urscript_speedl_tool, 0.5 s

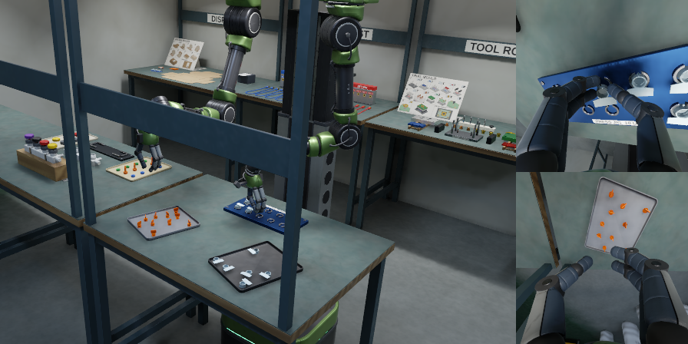R -375 678 1719, 0 100 0, 85 0 -52, 26, tips 0 -22 145, 12 21 147, -12 21 147. L 33 857 1761, 19 96 -22, -47 28 84, 12, tips 0 17 145, 12 -11 145, -12 -14 147. Base. Camera 1727, 2 37 93, 100 -4 0

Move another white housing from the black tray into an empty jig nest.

speedl(in_tool([0.000, 0.000, 0.000, 0.00, 0.00, 0.00]), a=5) # right
rq_move(202) # right
set_thumb([0.000, 0.000, 0.000]) # right
set_index([0.000, 0.000, 0.000]) # right
set_middle([0.000, 0.000, 0.000]) # right
speedl(in_tool([0.000, 0.001, 0.023, 0.02, 0.00, -0.04]), a=5) # left
rq_move(255) # left
set_thumb([0.000, 0.000, 0.000]) # left
set_index([0.000, 0.000, 0.000]) # left
set_middle([0.000, 0.000, 0.000]) # left
set_base([0.000, 0.000, 0.000])
